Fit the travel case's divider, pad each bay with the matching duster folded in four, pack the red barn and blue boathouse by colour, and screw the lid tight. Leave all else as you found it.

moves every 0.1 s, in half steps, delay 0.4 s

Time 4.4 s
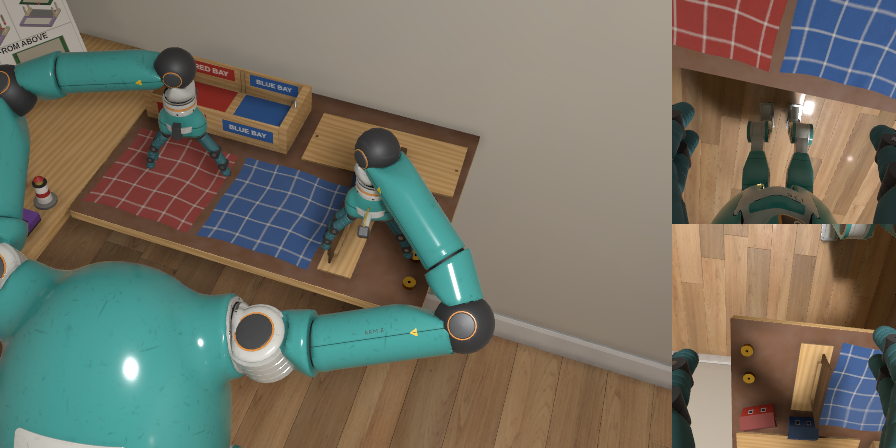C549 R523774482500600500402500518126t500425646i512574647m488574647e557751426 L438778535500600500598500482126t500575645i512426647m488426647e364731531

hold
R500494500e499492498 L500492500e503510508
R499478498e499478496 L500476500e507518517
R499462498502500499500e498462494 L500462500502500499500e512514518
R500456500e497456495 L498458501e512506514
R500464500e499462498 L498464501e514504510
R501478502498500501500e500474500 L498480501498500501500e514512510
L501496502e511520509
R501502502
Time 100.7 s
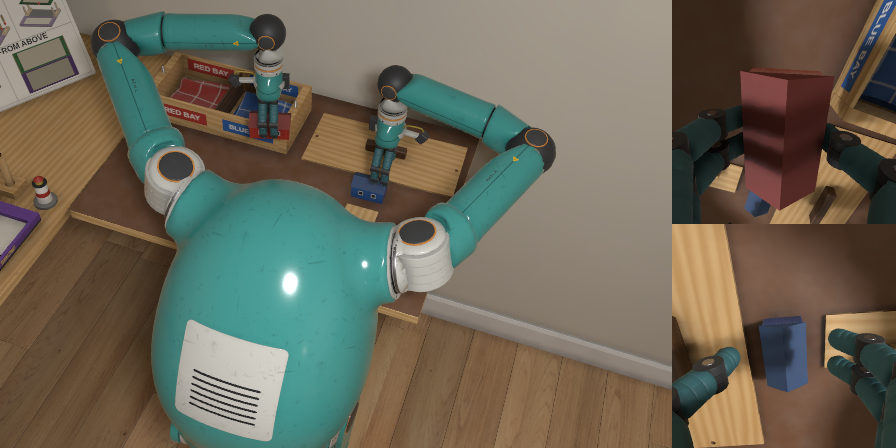C549 R533811570500600499468500405066t500458646i512541646m488541647e597759532 L470791584501600500504500600044t500531645i512469647m488469647e395740576

hold
R505526497
R508552494
R508562497
R503556501
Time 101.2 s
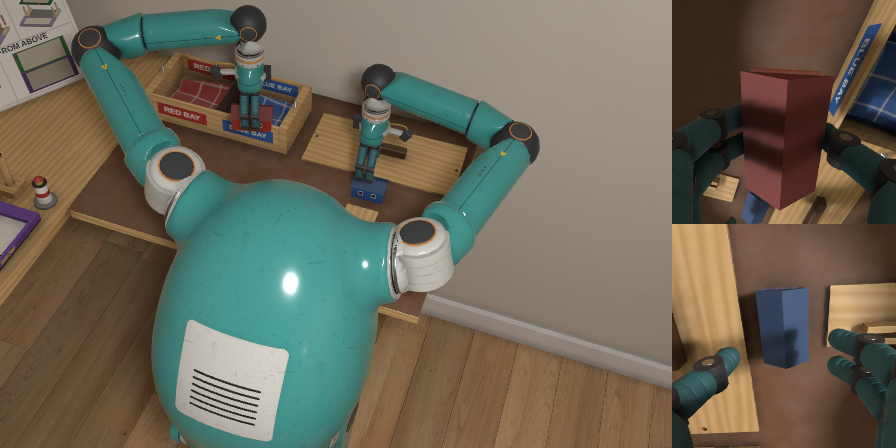C549 R529811571500600500470500405066t500458646i512541646m488541647e595759534 L466790586500600500504500600044t500531645i512469647m488469647e392740574

R500544500
R499532498
R500516500502498499500
hold
R500500500500500500500
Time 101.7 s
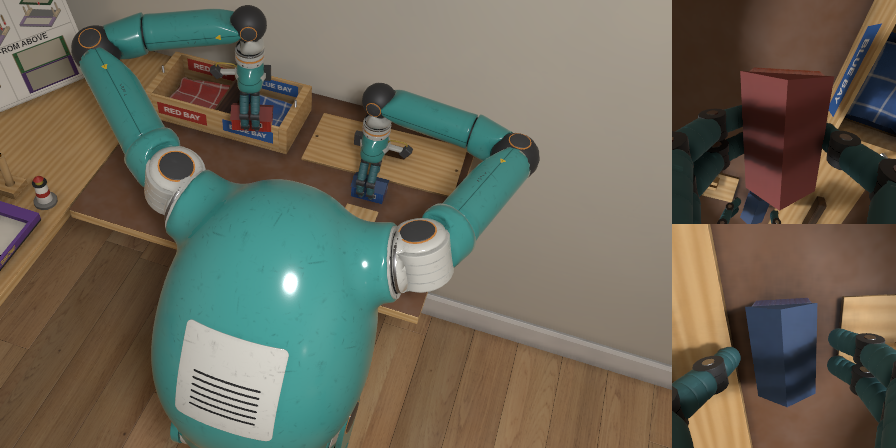C549 R531825571499600500469499405066t500458646i512541646m488541647e596767534 L466790586500600500504500600044t500531645i512469647m488469647e392740574

hold
Rt500504500i500496500m500496500
Rt500505500i500495500m500495500
Rt500505500i500495500m500495500
Rt500505500i500495500m500495500
Rt500505500i500495500m500495500
Rt500505500i500495500m500495500
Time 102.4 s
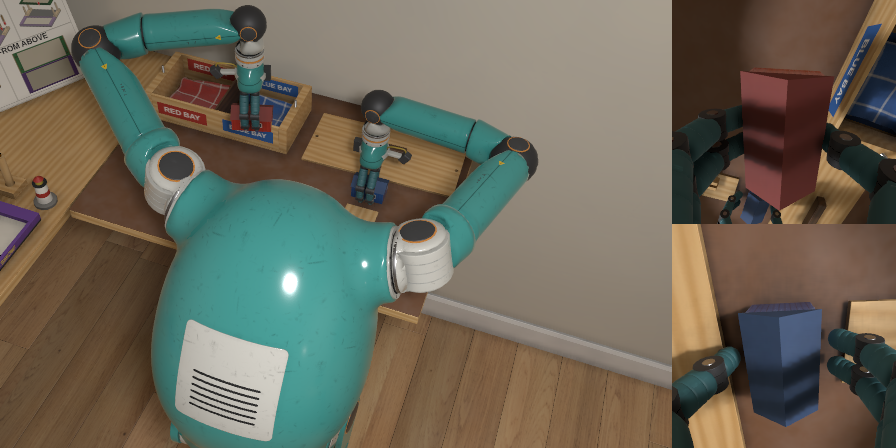C549 R531827571500600500470500405062t500460646i512539646m488539647e596768534 L466790586500600500504500600044t500531645i512469647m488469647e392740574

Rt500505500i500495500m500495500
Rt500505500i500495500m500495500
Rt500506500i500495500m500494500
Rt500501500i500499500m500499500
Rt500507498i500496499m500495499
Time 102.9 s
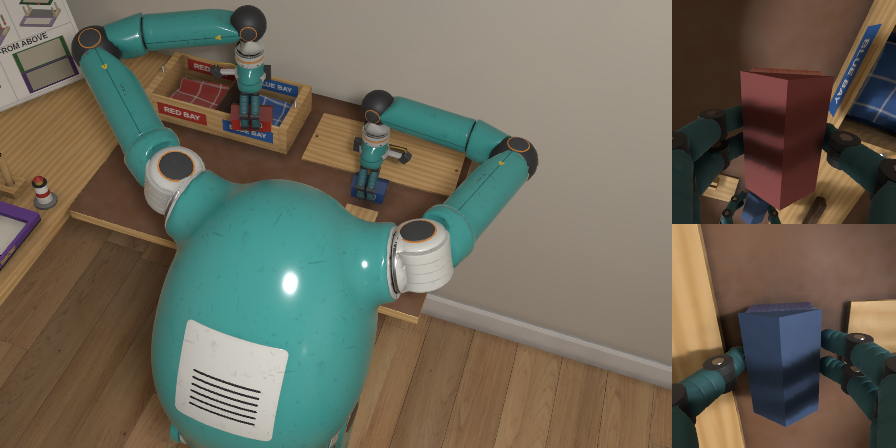C549 R531827571500600500470500405048t500467646i512532646m488532647e596768534 L466790586500600500504500600044t500531645i512469647m488469647e392740574

Rt500513496i500491498m500490497
R500494500t500518494i500487496m500487496 L505500504500502500500
R500468500i500487497e498474501 L529506519500506500500
R501438502t500517495i500487497m500486497 L555512536500512500500
R503424508 L567516544500516500500
R509426518 L569516546500516500500
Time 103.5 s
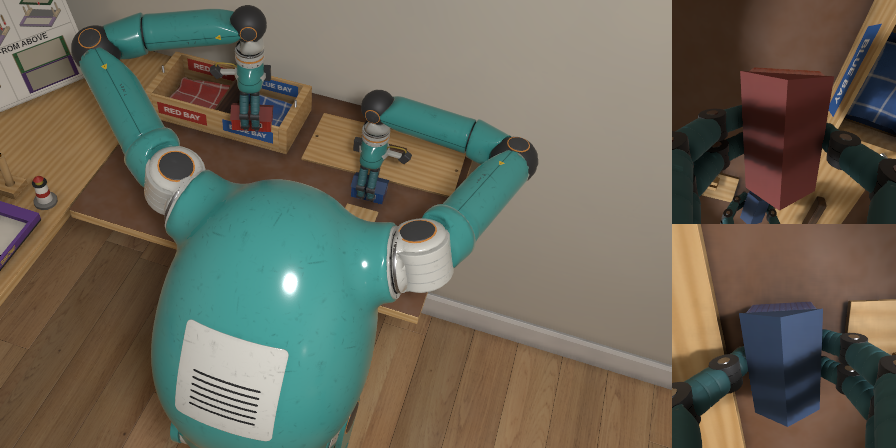C549 R531827571500600500470500405041t500471645i512529646m488529647e596768534 L466790586500600500504500600044t500531645i512469647m488469647e392740574

R518434538500502500500 L569514546502516499500e569506529
R527446559 L569514546502516499500
R532456570500502500500 L569514546502514499500
R535460575500502500500 L569516546500514500500
R535464578500502500500e472474516 L569516546500516500500
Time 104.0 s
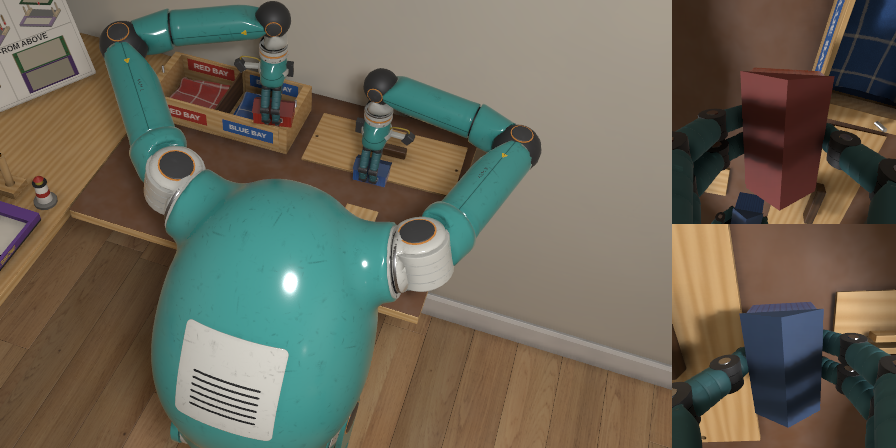C549 R532810574500600500470500405040t500471645i512529646m488529647e595758534 L481793596500600499516501599044t500531645i512469647m488469647e409742584

R533466572 L564514542502514499500
R520478544502502499500 L539508527502508499500
R507494514
hold
hold
